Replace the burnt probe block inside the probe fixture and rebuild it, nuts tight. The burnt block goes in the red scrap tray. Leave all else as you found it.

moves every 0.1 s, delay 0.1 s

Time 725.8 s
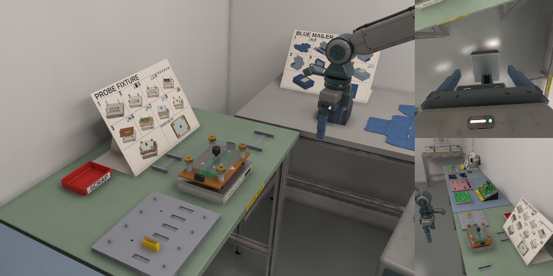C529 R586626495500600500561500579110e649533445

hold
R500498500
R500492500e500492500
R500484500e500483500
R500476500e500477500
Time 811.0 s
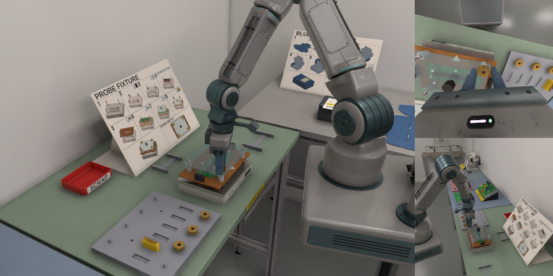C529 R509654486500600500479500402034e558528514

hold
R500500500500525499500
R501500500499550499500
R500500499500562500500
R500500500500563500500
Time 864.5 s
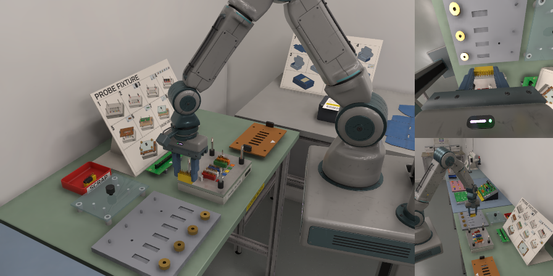C529 R486648472500600500412500548043e541524482

R519490535
R516495529
R518498534
R523500544
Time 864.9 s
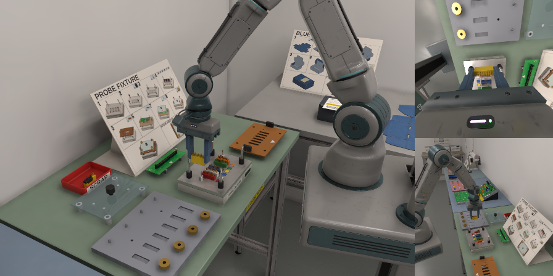C529 R495644488501600500412501548043e552519489

R527500551
R527500550
R521500539
R514503526501500500500
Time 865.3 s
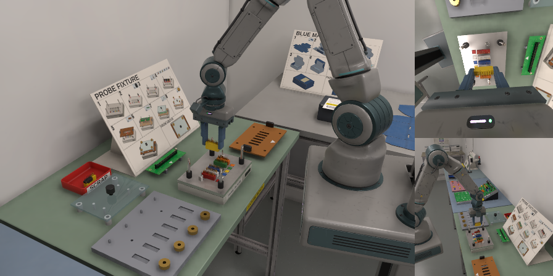C529 R506644507501600499412501548043e560518496

R507516513e497507514
R503528506e486513517
R501534502e479516515
R500531500e479515511
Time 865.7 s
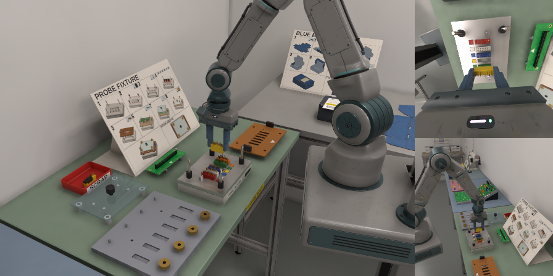C529 R508652511501600500412501548043e558521500

R500521499e485510507
R500511500e492505503
Re497502500
hold
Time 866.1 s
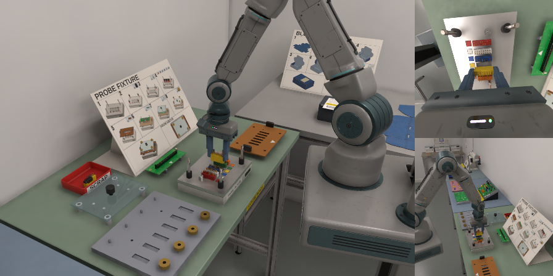C529 R508660511501600500412501548043e551525504

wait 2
R500500500
R500502500
R500504500
R500506501
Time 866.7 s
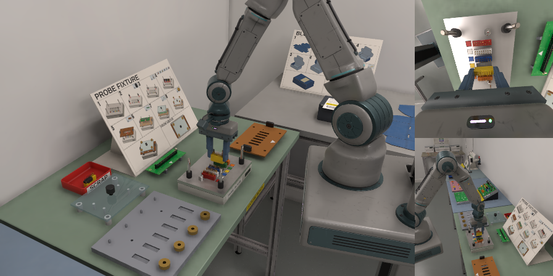C529 R508660511501600500412501548043e551526504

R500506501
R500506501
R500505500
R500505500
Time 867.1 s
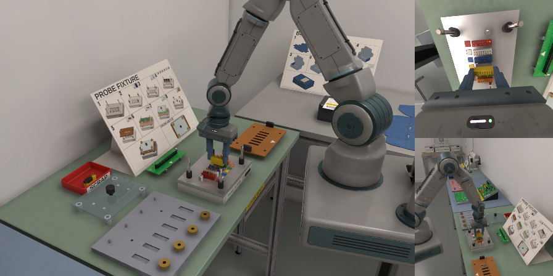C529 R508663511501600500412501548043e549527504

R500506499
R500506500
R500505500
R500505500
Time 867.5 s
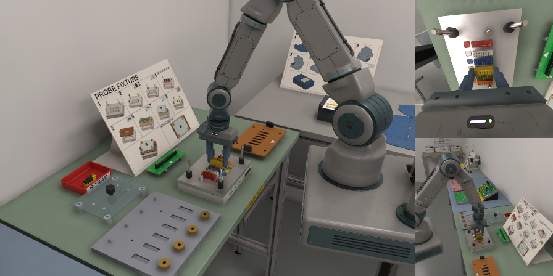C529 R508665511501600500412501548043e547529505

R500506500
R500506500
R500505500
R500505500
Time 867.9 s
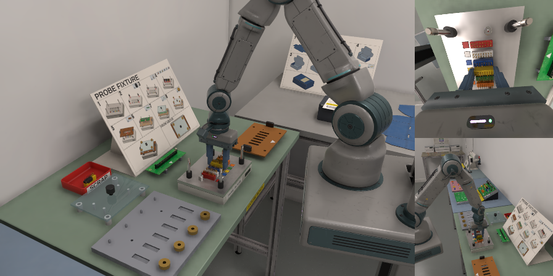C529 R508667511501600500412501548043e546530505

R500505500
hold
hold
R500501500499501501515
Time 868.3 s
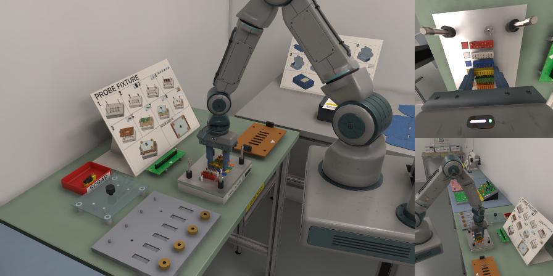C529 R508669511501600500412501547043e545531506

R500501500499501501514
R500501500500500500500
hold
R500498500
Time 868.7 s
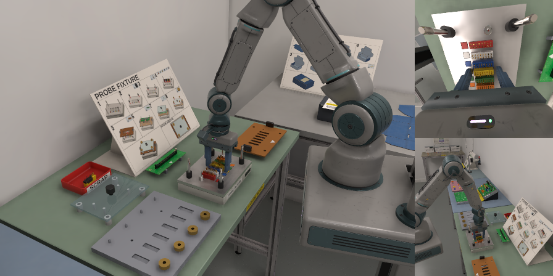C529 R508669511501600500412501548057e545531506

R500489501
R500477501500500500473
R501462500
R503454503500502500500
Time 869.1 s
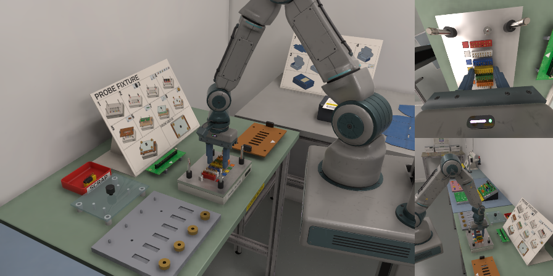C529 R508665511501600500412501548043e548528505

R511459514500513500500
R520472526500525500500
R529486540500539500500
R537496549500548500500
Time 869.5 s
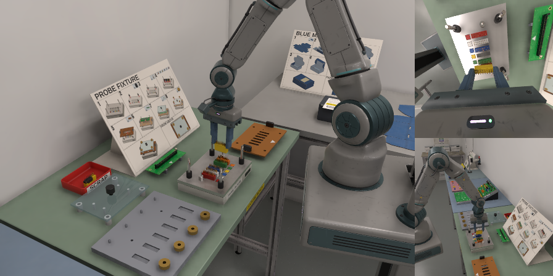C529 R512649516500600500422500563043e561519500

R540505553500552500500
R539513551500553500500
R533524543500553499500
R525533534500551499500
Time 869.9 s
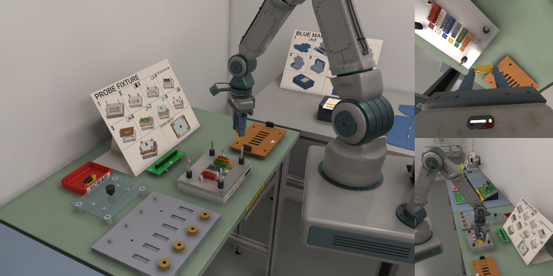C529 R529651539500600500492500600043e566521507

R515535521500544500500
R508530510500534500500
R503520503501519500500
R500510500501507500500
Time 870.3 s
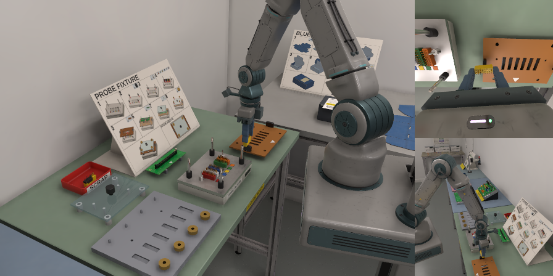C529 R535664547501600500548500588043e559528514

R500505500
hold
hold
hold
